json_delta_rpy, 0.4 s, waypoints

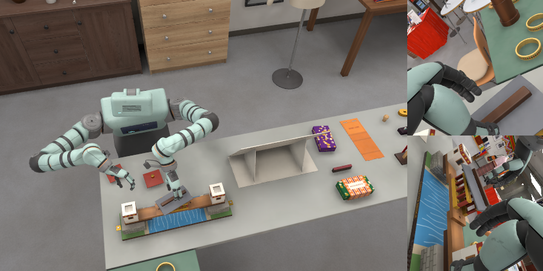R 575 -97 165, 37 12 -92, 49 82 30, 47, tips 13 10 105, 18 69 105, 3 69 105. L 682 88 208, 3 -10 -99, -94 -35 0, 41, tips 13 -12 105, 18 -66 105, 3 -67 105. Base. Camera 1390 34 1445, -61 16 -78, 25 97 0

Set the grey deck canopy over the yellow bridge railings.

{"right": {"position": {"x": 0.1, "y": 0.4, "z": 0.0}, "grip": 0.59, "thumb": {"thumb_x": 0.2, "thumb_y": 0.0, "thumb_z": 0.1}, "index": {"index_x": 0.0, "index_y": 0.2, "index_z": 0.0}, "middle": {"middle_x": 0.0, "middle_y": -0.7, "middle_z": -0.1}}, "left": {"position": {"x": 0.2, "y": -0.3, "z": -4.3}, "rotation": {"roll": 0.0, "pitch": 0.0, "yaw": 0.1}, "grip": 0.52, "thumb": {"thumb_x": 0.1, "thumb_y": 0.2, "thumb_z": 0.0}, "index": {"index_x": -0.4, "index_y": -0.5, "index_z": -0.4}, "middle": {"middle_x": 0.0, "middle_y": -0.1, "middle_z": 0.0}}, "base": {"forward": 0.0, "left": -0.2, "turn_left": 0.0}}
